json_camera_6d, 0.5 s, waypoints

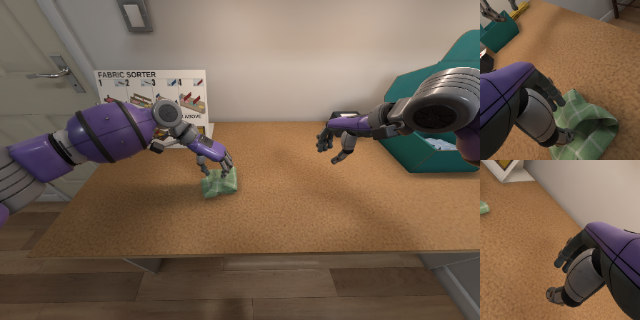R 241 -18 436, 0 69 73, -35 -68 64, 32, tips 15 23 124, 21 70 125, 4 70 125, -13 71 121. L -80 42 517, 1 70 72, -100 -6 8, 36, tips 15 -21 125, 21 -72 125, 4 -72 125, -13 -73 122. Base. Head 0 46. Camera 464, 0 -70 -72
{"right": {"position": [0.241, -0.018, 0.436], "rotation": [-0.938, 0.248, -0.241, -0.346, -0.683, 0.643], "gripper": 0.032, "thumb": [0.015, 0.023, 0.124], "index": [0.021, 0.070, 0.125], "middle": [0.004, 0.070, 0.125], "ring": [-0.013, 0.071, 0.121]}, "left": {"position": [-0.080, 0.042, 0.517], "rotation": [-0.093, 0.715, -0.693, -0.996, -0.057, 0.075], "gripper": 0.036, "thumb": [0.015, -0.021, 0.125], "index": [0.021, -0.072, 0.125], "middle": [0.004, -0.072, 0.125], "ring": [-0.013, -0.073, 0.122]}, "base": [0.000, 0.000, 0.000], "head": [0.000, 0.802]}

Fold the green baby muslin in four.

{"right": {"position": [0.241, -0.018, 0.436], "rotation": [-0.938, 0.248, -0.241, -0.346, -0.683, 0.643], "gripper": 0.032, "thumb": [0.015, 0.023, 0.124], "index": [0.021, 0.070, 0.125], "middle": [0.004, 0.070, 0.125], "ring": [-0.013, 0.071, 0.121]}, "left": {"position": [-0.076, 0.067, 0.543], "rotation": [-0.128, 0.712, -0.690, -0.992, -0.082, 0.100], "gripper": 0.036, "thumb": [0.015, -0.021, 0.125], "index": [0.021, -0.072, 0.125], "middle": [0.004, -0.072, 0.125], "ring": [-0.013, -0.073, 0.122]}, "base": [0.000, 0.000, 0.000], "head": [0.000, 0.804]}
